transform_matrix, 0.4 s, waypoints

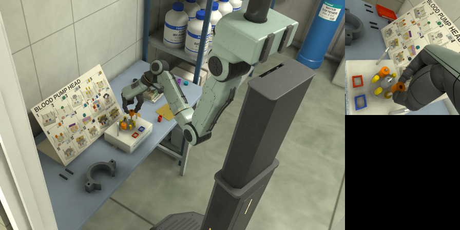R 510 72 149, 1 2 -100, 45 89 2, 9, tips 20 36 148, 21 74 150, 9 54 76, -14 52 67. Base. Camera -457 806 1257, 50 -54 -68, -66 -75 10
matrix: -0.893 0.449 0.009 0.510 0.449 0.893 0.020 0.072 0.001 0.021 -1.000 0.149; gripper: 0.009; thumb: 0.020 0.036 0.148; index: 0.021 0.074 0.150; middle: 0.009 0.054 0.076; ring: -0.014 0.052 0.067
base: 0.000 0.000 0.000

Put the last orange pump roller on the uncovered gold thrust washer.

matrix: -0.897 0.442 0.009 0.512 0.442 0.897 0.028 0.072 0.004 0.029 -1.000 0.140; gripper: 0.000; thumb: 0.022 0.048 0.145; index: 0.023 0.063 0.147
